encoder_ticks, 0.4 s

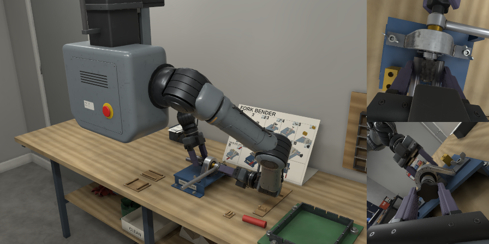R joints 46 34 -102 60 23 64 -82, 462 -77 86, -1 100 0, 77 1 -63, 41. L joints 66 32 -92 91 -56 -8 53, 462 57 90, 0 -38 -92, -100 -1 0, 59. Torso joints 568. Base. Camera -702 -908 818, 70 63 -34, 67 -75 -3
2569,2435,882,2726,2306,2773,1120,41,2801,2411,999,3086,1409,1962,2649,59,568,0,0,2048

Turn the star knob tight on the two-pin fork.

2527,2448,1026,2744,2055,2781,1556,32,2804,2411,999,3086,1408,1965,2645,47,568,0,0,2048
